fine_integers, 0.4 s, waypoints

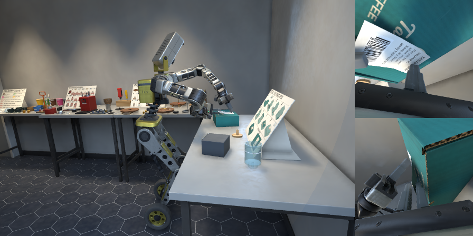R 445 -14 94, 84 52 -15, -18 -1 -98, 11. L 541 -6 91, 43 -24 -87, 80 55 24, 0. Base. Camera 294 -1537 418, -10 97 -23, 99 9 -6
44455,-1359,9393,-15120,9299,-6832,1119,54111,-597,9107,12910,22894,-27,0,0,0,0

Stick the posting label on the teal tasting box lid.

44418,-1340,9665,-15132,9310,-6838,1445,54109,-559,8814,12935,22931,-17,0,-9,8,-1
